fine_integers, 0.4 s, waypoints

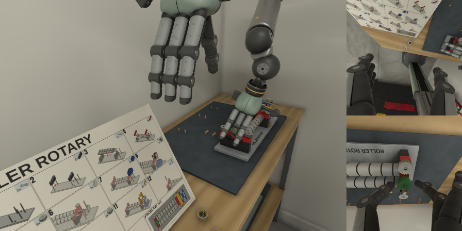R 421 -105 103, 29 3 -96, 0 100 3, 45, tips 0 -32 145, 23 103 129, 0 31 146, -23 103 129. L 402 258 389, 0 -1 -100, 0 -100 1, 126, tips 0 76 145, 23 -74 147, 0 -74 147, -23 -74 147. Base. Camera 258 549 473, 50 -76 -43, -85 -52 -6
42115,-10530,10277,29,28447,437,4542,0,-3249,14498,2303,10261,12905,0,3063,14634,-2303,10256,12891,40207,25803,38854,31311,-47,53,12610,0,7580,14485,2303,-7412,14657,0,-7381,14695,-2303,-7407,14667,0,0,0

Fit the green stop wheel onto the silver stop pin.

42152,-10539,13961,27,28447,437,5477,0,-3746,14499,2303,10233,12936,0,3559,14634,-2303,10206,12895,40202,25799,38855,31319,-47,51,12610,0,7573,14487,2303,-7391,14726,0,-7376,14708,-2303,-7428,14658,-1,-3,-1
